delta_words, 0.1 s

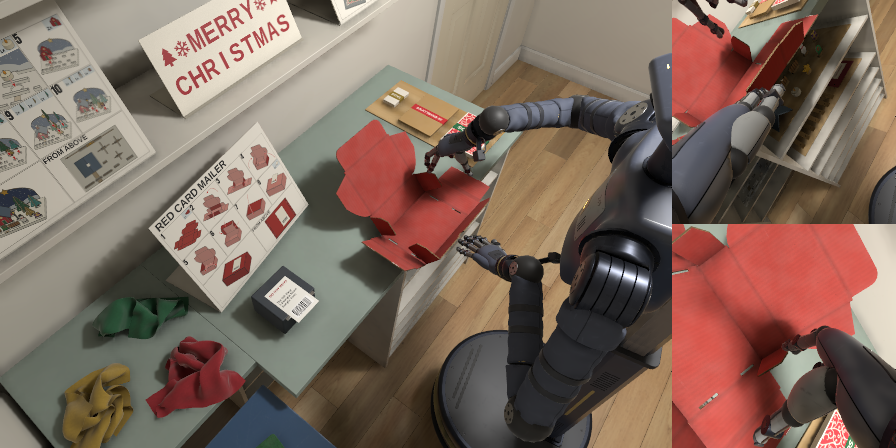R 324 1051 1001, 16 99 4, -94 14 32, 96, tips 15 -13 123, 23 102 126, 6 106 125, -10 40 66, -21 39 60. L 405 1153 722, -2 100 7, 33 7 -94, 30, tips 55 -104 74, 27 -143 96, 4 -153 102, -18 -145 97, -39 -120 88. Base. Camera 2033, 0 79 61, 100 0 0

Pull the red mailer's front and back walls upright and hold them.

R right 1 up 1 near 1t500500500i500504498m500500500r500500500l500500500 L near 2t501500500i500500500m500499500l500498496 B500500500
